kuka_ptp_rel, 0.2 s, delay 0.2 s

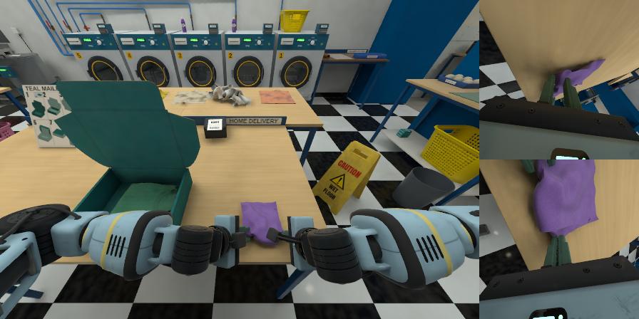R joints 99 45 -104 140 -148 81 11, 395 -141 24, 50 12 -86, 86 -1 51, 1. L joints 88 31 -94 129 -153 64 8, 396 -18 27, 43 -52 -74, 87 0 50, 18. Torso joints 419. Base. Head 0 42. Camera 191 0 514, 74 0 -67, 0 -100 0

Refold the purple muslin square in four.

R: PTP_REL {A1 0.49, A2 1.16, A3 -1.41, A4 0.47, A5 -2.07, A6 -2.40, A7 0.23}
R: GRIP(1.2)
L: PTP_REL {A1 1.27, A2 -0.16, A3 1.01, A4 0.62, A5 3.64, A6 1.49, A7 0.34}
